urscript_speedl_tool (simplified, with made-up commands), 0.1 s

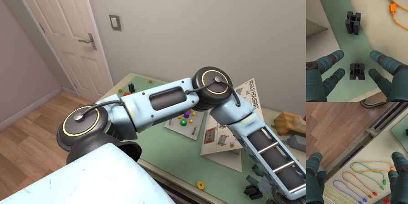R 503 334 -149, 0 100 0, -35 0 94, 112, tips 19 -66 131, 19 66 131, -19 66 131, -19 -66 131. L 392 507 92, 37 87 33, 66 0 -75, 42, tips 19 29 131, 19 -29 131, -19 -30 131, -19 29 131. Base. Head 56 45. Camera 608, 0 71 71, 100 0 0

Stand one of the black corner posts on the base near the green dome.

right: speedl(in_tool([0.000, 0.000, 0.000, 0.00, 0.00, 0.00]), a=5)
right: rq_move(0)
right: set_thumb([0.000, 0.000, 0.000])
right: set_index([0.000, 0.000, 0.000])
right: set_middle([0.000, 0.000, 0.000])
right: set_ring([0.000, 0.000, 0.000])
left: speedl(in_tool([-0.025, 0.004, 0.049, 0.00, 0.00, 0.00]), a=5)
left: rq_move(201)
left: set_thumb([0.000, -0.070, -0.020])
left: set_index([0.000, 0.100, -0.022])
left: set_middle([0.000, 0.092, -0.020])
left: set_ring([0.000, -0.102, -0.030])
set_base([0.000, 0.000, 0.00])
set_head([0.00, 0.00])
